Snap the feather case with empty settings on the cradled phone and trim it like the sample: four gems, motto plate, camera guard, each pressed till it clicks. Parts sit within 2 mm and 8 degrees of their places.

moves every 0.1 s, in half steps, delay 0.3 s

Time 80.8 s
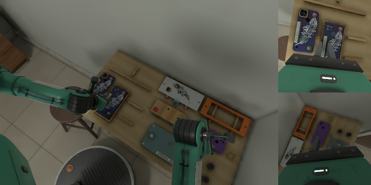C566 R570663269558581499497501400033e526648182 L459692327527586544585500448018e355641326

hold
L498502499
L498506499
L500512500
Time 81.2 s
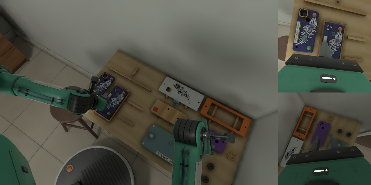C566 R570663269558581499497501400033e526648182 L459692327527586544585500448000e355641326

L503518499
L502522501
L502530504e502510489
L504534505
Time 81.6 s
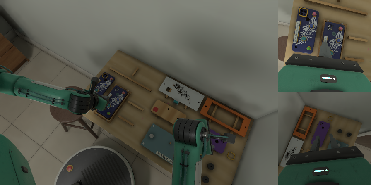C566 R570663269559581499497501400033e526648182 L459694327527586544585500448000e355641326

hold
hold
R521514497500508500509 L504512505
R544528489500518500500 L502488508
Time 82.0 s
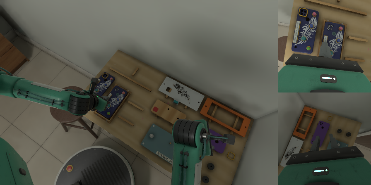C566 R569663268559581499497501400033e525648183 L459694327528585545585500448000e355642324

R561540481498526499500 L490458525500496500500
R570546475498530499500 L474434543502492497500
R572554471500532500500 L457432553502490497500
R572560469501534498500 L451438561504490498500e460434538
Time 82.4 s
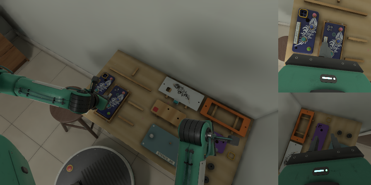C566 R578669267558581492485500401042e526647184 L459690330526586545586500449000e355640327

R566562474501532498500 L449448569503490499500e458426537
R559560480501528498500 L450454575503488499500
R548554482498524499500 L447460578506488499500
R534544485500520500500 L446466577506488499500
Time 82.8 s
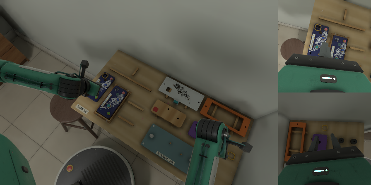C566 R591680261555581479465500407042e527646187 L451679341525584548589500454000e348630334

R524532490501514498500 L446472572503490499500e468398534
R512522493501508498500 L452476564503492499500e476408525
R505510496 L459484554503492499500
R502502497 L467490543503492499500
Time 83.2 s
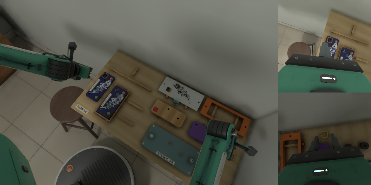C566 R601691258551581470449500414042e527644193 L440671358522583552592500462000e339609342

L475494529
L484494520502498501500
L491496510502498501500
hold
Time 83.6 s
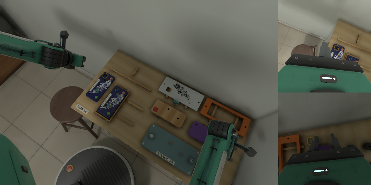C566 R602693258550580468447500415042e527643195 L432668370519582554594500466000e334591346

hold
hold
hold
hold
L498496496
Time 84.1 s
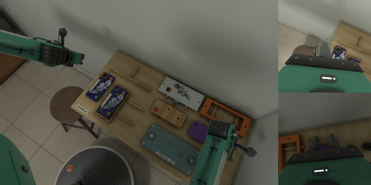C566 R602693258551580469447500415042e527643195 L431668371519582554594500467000e334590346

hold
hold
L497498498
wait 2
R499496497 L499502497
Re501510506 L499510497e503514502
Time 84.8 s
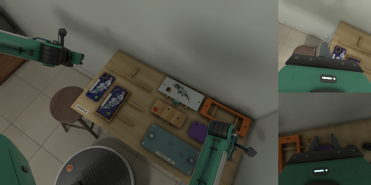C566 R602693258551580469447500415042e527643195 L431668371519582554594500467000e333590346

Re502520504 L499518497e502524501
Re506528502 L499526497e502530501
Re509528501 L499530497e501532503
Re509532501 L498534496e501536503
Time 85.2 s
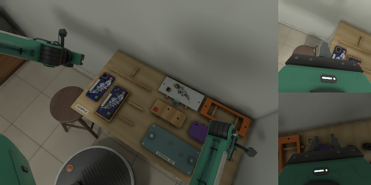C566 R602693258550580468447500415042e527645195 L431670371519582554594500467000e333593346

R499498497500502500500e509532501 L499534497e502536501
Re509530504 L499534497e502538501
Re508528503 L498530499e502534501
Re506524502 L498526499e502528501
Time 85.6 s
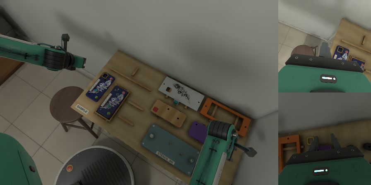C566 R602693258551580469447500415042e529650194 L431676371519582554594500467000e333599346

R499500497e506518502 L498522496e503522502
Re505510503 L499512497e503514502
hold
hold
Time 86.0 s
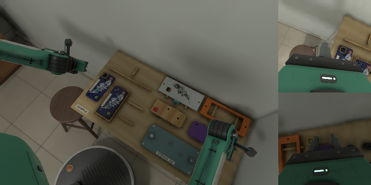C566 R602693258550580468447500415042e530657194 L431684371519582554594500467000e333607346

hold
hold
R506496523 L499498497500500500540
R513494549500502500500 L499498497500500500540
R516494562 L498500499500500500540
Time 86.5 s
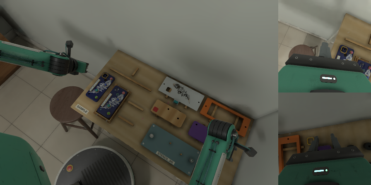C566 R602693258550580468447500416042e531658194 L431685371519582554594500467000e333608346

R520498557499502497500 L497500501500500500540
R518500541 L498498496500500500540
R514500526 L499496494500500500540
R508500510 L499496497501500498526
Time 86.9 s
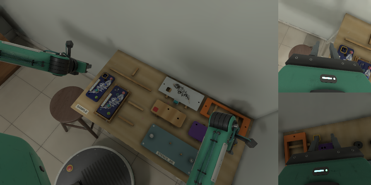C566 R605693266550580467446499416042e532653204 L431685371519582554594500467044e333608346

hold
L497498498500500500500
hold
L499498497
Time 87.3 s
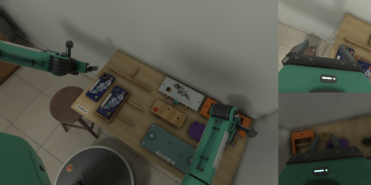C566 R608693273550580467445500417042e532648212 L431685371519582554594500467110e333608346

hold
hold
hold
hold
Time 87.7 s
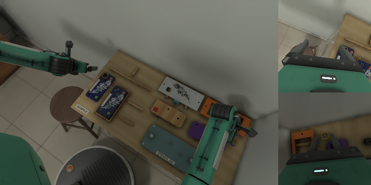C566 R608693273550580467445500416042e532648212 L431685371519582554594500467110e333608346

hold
R507512493502500501500
R513524487
R513526487
R511520491
R508516491
R507514493
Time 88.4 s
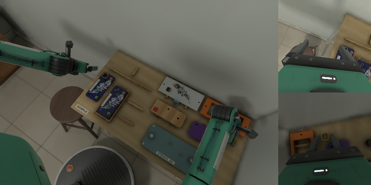C566 R609696272550580467445500416042e532648212 L431685371519582554594500467110e333608346

R504508493
hold
hold
hold
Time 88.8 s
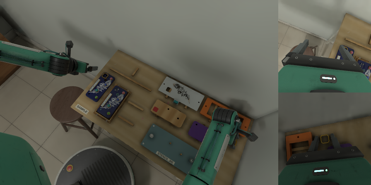C566 R611700271550580467445500416043e532647212 L431685371519582554594500467110e333608346

R502502497500500500483
R502500497
hold
hold
